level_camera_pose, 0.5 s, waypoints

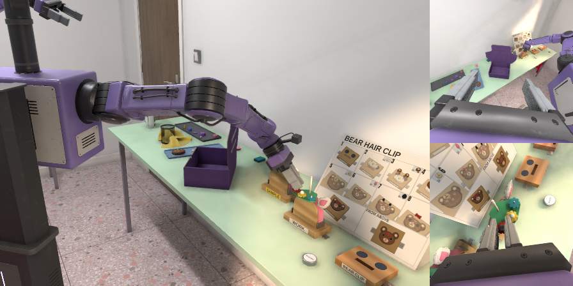R 266 501 1009, 56 79 -24, -40 1 -92, 17. L -532 9 1387, 88 47 -4, -12 15 -98, 94. Base. Camera 647, 0 34 94, 100 0 0
R567625502556579476460501408017 L367502597588547496488515402094 B500500500

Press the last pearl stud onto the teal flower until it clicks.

R553578509552579468446501416017
